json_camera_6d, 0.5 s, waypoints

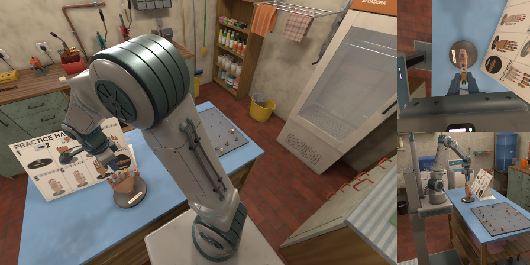R -330 130 608, 0 67 74, -72 -51 46, 16. Base. Camera 776, 0 -68 -74
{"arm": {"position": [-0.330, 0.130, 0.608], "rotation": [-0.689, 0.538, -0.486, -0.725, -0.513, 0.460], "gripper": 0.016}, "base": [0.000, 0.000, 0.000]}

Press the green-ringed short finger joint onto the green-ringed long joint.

{"arm": {"position": [-0.330, 0.150, 0.631], "rotation": [-0.689, 0.538, -0.485, -0.725, -0.512, 0.461], "gripper": 0.000}, "base": [0.000, 0.000, 0.000]}
